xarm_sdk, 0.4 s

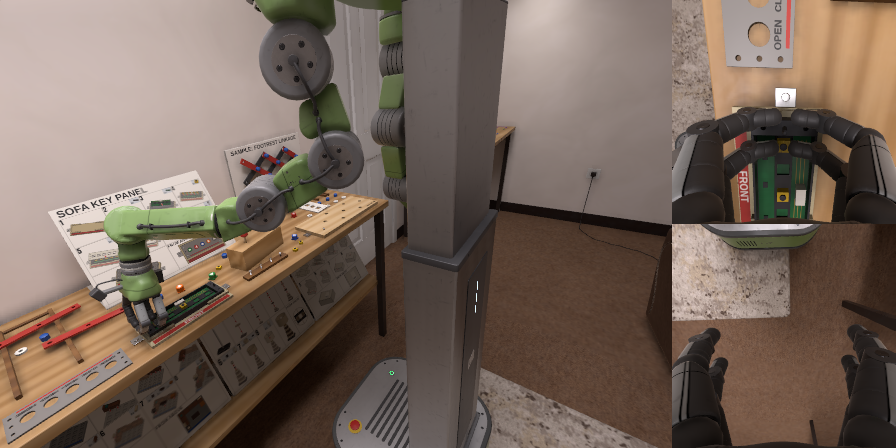R 68 -424 624, -1 0 -100, 100 -1 -1, 126, tips 18 -74 147, 18 74 147, -18 74 147, -18 -74 147. L 455 493 841, 0 19 -98, 100 1 0, 8, tips 18 13 130, 18 -10 130, -18 -12 130, -18 12 130. Base. Camera -275 609 1330, 60 -68 -43, -78 -62 -9
right.set_servo_cartesian([67.7, -424.3, 624.2, -179.7, 0.1, 89.7])
right.set_gripper_position(850)
right.move_thumb(18.4, -73.9, 146.7)
right.move_index(18.4, 73.7, 146.7)
right.move_middle(-18.4, 73.7, 146.7)
right.move_ring(-18.4, -73.7, 146.7)
left.set_servo_cartesian([455.5, 492.8, 840.8, 179.8, -10.8, 90.6])
left.set_gripper_position(51)
left.move_thumb(18.4, 13.5, 129.6)
left.move_index(18.4, -10.1, 129.7)
left.move_middle(-18.4, -12.3, 130.5)
left.move_ring(-18.4, 12.4, 130.3)
base.move(0.0, 0.0, 0.0)

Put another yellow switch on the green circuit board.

right.set_servo_cartesian([67.6, -424.2, 624.3, -179.7, 0.2, 89.7])
right.move_index(18.4, 73.6, 146.7)
right.move_middle(-18.4, 73.6, 146.7)
right.move_ring(-18.4, -73.6, 146.7)
left.set_servo_cartesian([456.4, 493.2, 841.9, 179.7, -10.9, 90.6])
left.set_gripper_position(124)
left.move_thumb(18.4, 17.0, 130.6)
left.move_index(18.4, -17.2, 130.6)
left.move_middle(-18.4, -17.3, 130.5)
left.move_ring(-18.4, 17.4, 130.3)
base.move(-0.2, -0.2, 0.0)
